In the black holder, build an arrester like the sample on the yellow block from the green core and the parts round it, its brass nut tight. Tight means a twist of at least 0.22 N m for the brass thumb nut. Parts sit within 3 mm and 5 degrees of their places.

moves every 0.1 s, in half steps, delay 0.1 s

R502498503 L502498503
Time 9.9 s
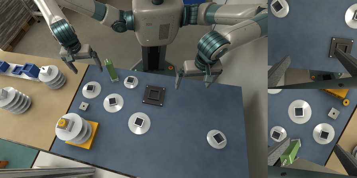C562 R420657364500600500400500498128e380585440 L550657334500600500400500498128e621602379

R502496503 L501496502
R502490503e501492494 L501490502e498494497
R501480502e501482494 L501482502e498486497
R501470502e501470494 L502470503e499474498
R501460502e504460495 L502462503e499464498
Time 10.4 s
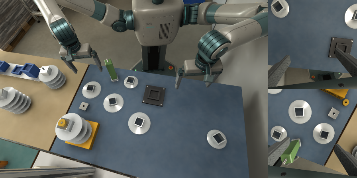C562 R420655364500600500400500498128e380584440 L550655334500600500400500498128e621601379

R502450503e504452495 L502450503e499456498
R502440503e505444496 L502440503e497448500
R502430503e505440496 L501430502e496442498
R502430503e505438496 L501432502e496440498
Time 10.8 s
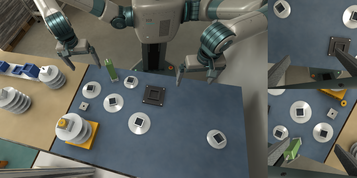C562 R420648364500600500400500498128e381578440 L550648334500600500400500498128e621595379

R501432502e504438495 L501432502e496440498
R501436502e502440493 L502438503e499442498
R501438502e501440494 L504440502e499444498
R502440503e501440494 L502440503e499444498
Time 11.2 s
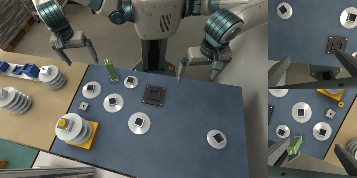C562 R420637364500600500400500497128e381568440 L550637334500600500400500498128e621585379

R502438503e501440494 L504438502e499444498
R502440503e501440494 L502440503e499444498
R501438502e502440493 L502438503e499442498
R501440502e502440493 L501442502e498444497
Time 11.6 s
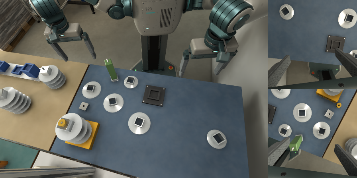C562 R420628364500600500400500498128e381559440 L550628334500600500400500498128e621576379

R501438502e504440495 L501438502e498442497
R502440503e502440493 L501440502e498444497
R504436502e504438495 L502438503e499442498
R504438502e502440493 L502440503e499444498
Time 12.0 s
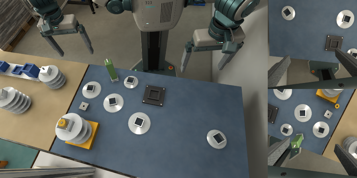C562 R420619364500600500400500498128e381550440 L550619334500600500400500498128e621567379

R502440503e502440493 L502442503e499444498
R502440503e501440494 L502440503e498444497
R502440503e501440494 L502440503e498444497
R502438503e501440494 L502438503e498442497
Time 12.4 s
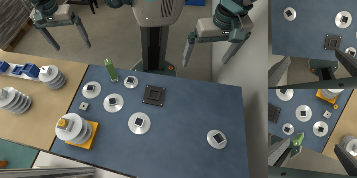C562 R420610364500600500400500498128e381541440 L550610334500600500400500498128e621558379

R502438503e502440493 L502438503e499442498
R502436503e504440495 L504438502e498442497
R501440502e502440493 L504442502e498444497
R501438502e504440495 L502440503e498444497
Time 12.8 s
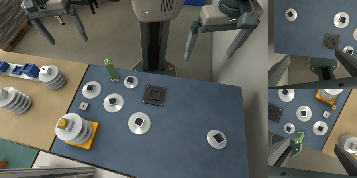C562 R420601364500600500400500498128e381532440 L550601334500600500400500498128e621549379

R501440502e502440493 L501440502e498444497
R502440503e502440493 L501440502e498444497
R502438503e502440493 L501438502e498442497
R502438503e502440493 L502438503e498442497
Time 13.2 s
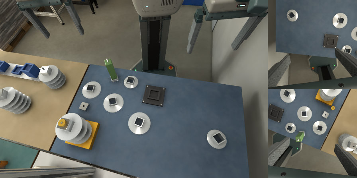C562 R420592364500600500400500498128e381523440 L550592334500600500400500498128e621540379

R502438503e502440493 L502438503e498442497
R502438503e502440493 L502440503e499444498
R502444503e502442493 L502444503e500446497
R502450503e500444493 L502452503e500448497
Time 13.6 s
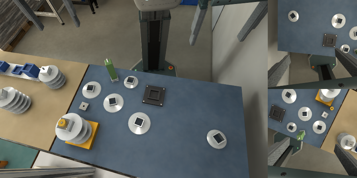C562 R420583364500600500400500498128e381514440 L550583334500600500400500498128e621530379

R502460503e500452493 L502460503e502458496
R502472503e500466493 L502472503e499470496
R502482503
hold
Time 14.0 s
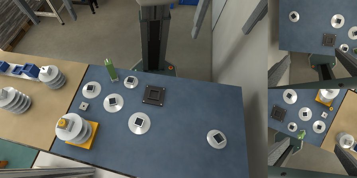C562 R420577364500600500400500498128e380506440 L550577334500600500400500498128e621523379

hold
hold
L502496503
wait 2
R504512505498492497460
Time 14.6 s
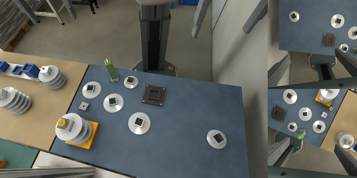C562 R420577364500600500400500498128e380505440 L550577334500600500400500498128e621522379

R506528508495486494460
R507550510492474489473
R508564511489466486500
R511576514487458482500
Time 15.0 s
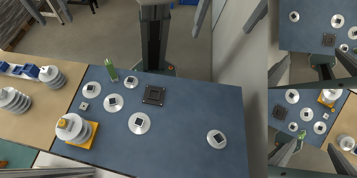C562 R421580365502600499400502492083e377509441 L550577334500600500400500498128e621522379

R510584517486456481500
R511588519486454481500
R513588518486454481500
R514588519486452481500
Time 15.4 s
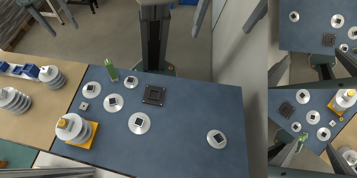C562 R422593367513599494405510469080e367523443 L550577334500600500400500498128e621522379

R514588519485452479500 L504498502
R513590521485452479500
R513590521485452479500
R513588521485454479500
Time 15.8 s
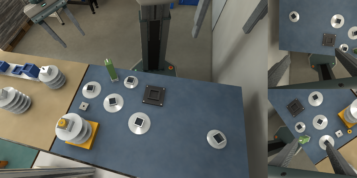C562 R423607369526596491418517445080e358544446 L550577334500600500400500498128e621522379

R514588522486454481500
R514588522484454482500
R512588523484452482500
R512588523486452481500e497632520
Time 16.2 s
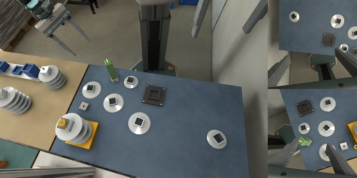C562 R425621372538592491436519425080e353567449 L550577334500600500400500498128e621522379

R511588522486452481500e503616520
R511590524486452481500e507594520
R509590526486452481500e509582518
R509588526486454481500e510574517
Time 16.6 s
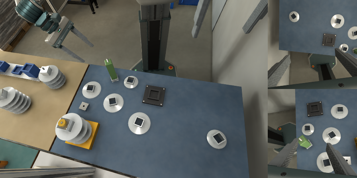C562 R426635375550587496460519410080e353588452 L550577334500600500400500498128e621522379

R509588526486454481500e513572511
R509588526486454481500e515572507
R509588526484452482500e518576501
R509586526483452480500e523580498
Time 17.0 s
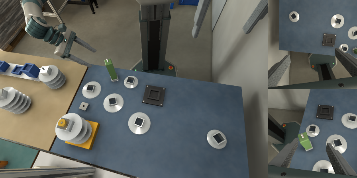C562 R428649378559581503485515402080e355600454 L550577334500600500400500498128e621522379

R509586526483452480500
R509582526486456481500
R508576524488460484500
R507562520491466487500
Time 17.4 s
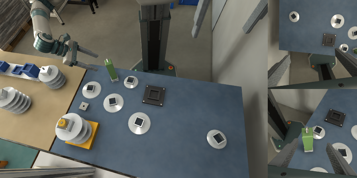C562 R429662382566574513512506401080e358612454 L550577334500600500400500498128e621522379

R505548516491474492500
R506528511494484495500
R503514508
hold
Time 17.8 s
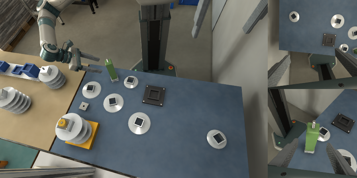C562 R429671384568571520528500404080e362620453 L550577334500600500400500498128e621522379

hold
R501498502500500500500
hold
R504500502
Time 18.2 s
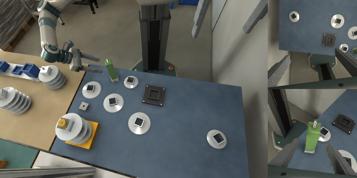C562 R429672384568571520529500404080e362620453 L550577334500600500400500498128e621522379

R514510505
R527526510
R547546517500502500500
R563562521500504500500
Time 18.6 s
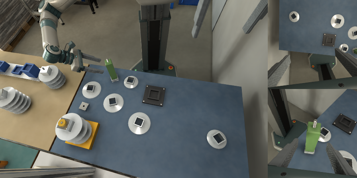C562 R431674385568571520529500404080e363622453 L550577334500600500400500498128e621522379

R571570525
R571568525
R560558521
R547544517
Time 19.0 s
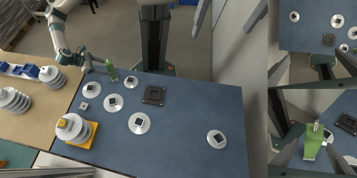C562 R443686388568571519527500404080e368631455 L550577334500600500400500498128e621522379

R528528511
hold
hold
hold
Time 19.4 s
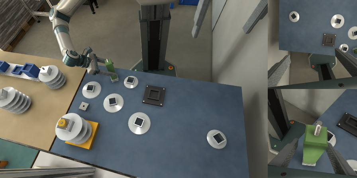C562 R446690389568571519527500404080e369634456 L550577334500600500400500498128e621522379

hold
hold
hold
R504496502
hold
hold
R502496503
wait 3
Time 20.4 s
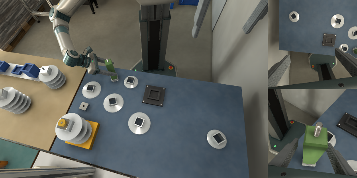C562 R446689390568571519527500404080e369634456 L550577334500600500400500498128e621522379

R502498503500500500460
R502498503500500500460
R502498503500500500460
R501498502500500500460
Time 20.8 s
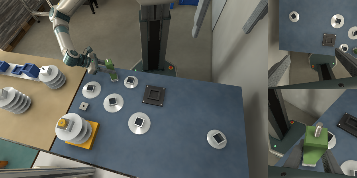C562 R446689390568571519527500404041e369634456 L550577334500600500400500498128e621522379

R501498502500500500490
R502498503500500500490
R502488503500496500490
R502470503500490500500
R504444499500482500500
R509418488498474501500
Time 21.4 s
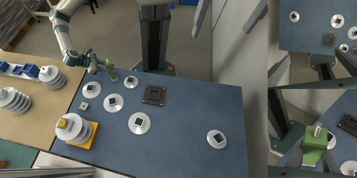C562 R446689390568571520528500404040e369634455 L550577334500600500400500498128e621522379

R515406469498466501500
R524414448498460501500
R535432427499456498500
R547456408499456498500
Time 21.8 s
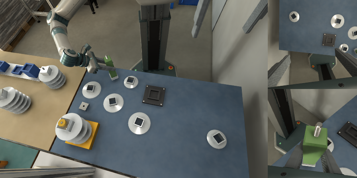C562 R448678387563571531543501410040e370633443 L550576334500600500400500498128e621522379

R563474404499456498500e586520327
R578486407499456498500e583494327
R593494421497456500500e578468333
R605498437497458500500e577456344
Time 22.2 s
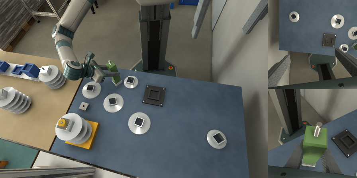C562 R456673373555570546563501423040e382637418 L550577334500600500400500498128e621522379

R614502453497460500500e582454358
R618504465498462501500e590458369
R620506474498462501500e603466380
R622508477498462501500e613468387
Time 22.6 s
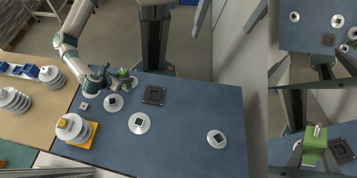C562 R472675364543570557579500439040e394632395 L550577334500600500400500498128e621522379

R625508480497462500500e624474396
R625508480497462500500e635476403
R619508482497464500500e636472412
R609508482498466501500e635472423
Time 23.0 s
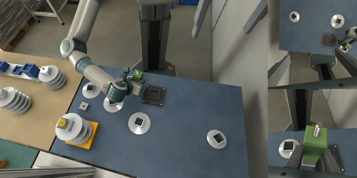C562 R491677360531570564590500457040e412628379 L550577334500600500400500498128e621522379

R591506485498472501500e621476441
R572504489500478500500e598478455
R548500494499484498500e569480469
Re540484480
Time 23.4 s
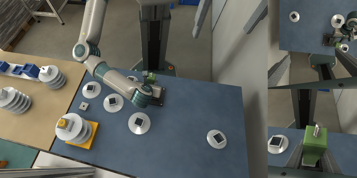C562 R507679357519571568596501472040e430624368 L551577334500600500400500498128e621522379

hold
hold
R500492500
R500492500
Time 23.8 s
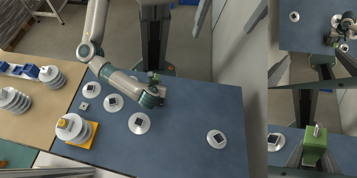C562 R510680357517571569597500476040e434623366 L550577334500600500400500498128e622522379

hold
R498498501
R498508501
R497518502
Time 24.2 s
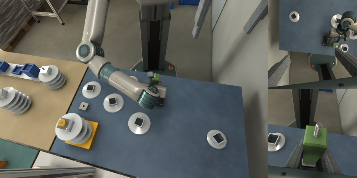C562 R510680356517571569597500476040e435623366 L550577334500600500400500498128e622522379

R498522501
R498524501
R498522501
R500516503
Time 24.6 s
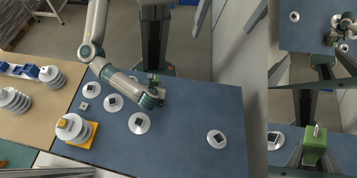C562 R510684356517571569597500476040e435624367 L550577334500600500400500498128e622522379

hold
hold
hold
hold
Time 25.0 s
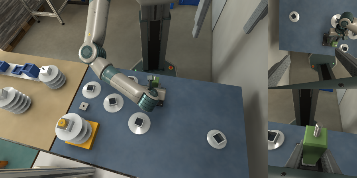C562 R510686357517571569597500476040e436625367 L550577334500600500400500498128e621522379

R500494500
hold
hold
hold
R498492501500500500500
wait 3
R500492503500500500540
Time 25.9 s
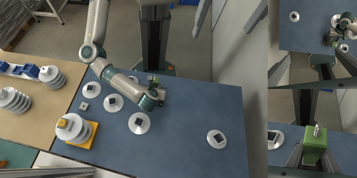C562 R510686356517570569597500476040e436625367 L550577334500600500400500498128e621522379

R500498503
hold
hold
R500502503
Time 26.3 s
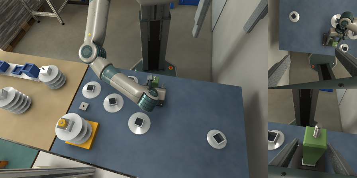C562 R510686357517570569597500476080e436625367 L550576334500600500400500498128e622522379

R498498491498504501500
R497492475498512501500
R489484451497522502500
R479476431495532504500
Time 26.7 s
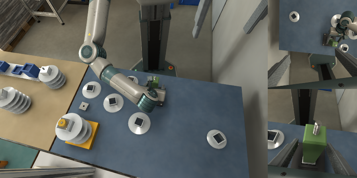C562 R509686354519571568596500473080e436625367 L550577334500600500400500498128e621522379

R466476423494540505500
R451480427494546505500
R433492443495548506500
R416504460495550506500e402494532
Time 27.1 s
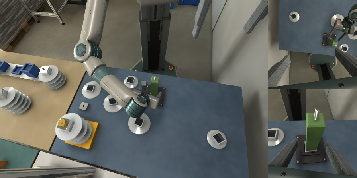C562 R504683343530573561589502454080e431622367 L551577334500600500400500498128e621522379

R401516481495550506500e384500548
R389526495494550505500
R384532504494550505500
R379536507494550505500
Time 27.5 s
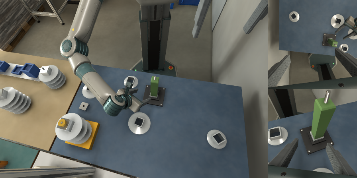C562 R489685339543576549574502432080e414622374 L550577334500600500400500498128e621522379

R378538510495550506500
R376538510495550506500
R376538510495550506500e396492592
R376538510495550506500e403486591
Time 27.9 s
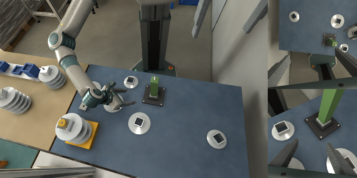C562 R470692340551579534553502415080e395623388 L550577334500600500400500498128e621522379

R380536509494548505500e414482586
R387532509495544504500
R404528508495538504500
R425522506498530504500
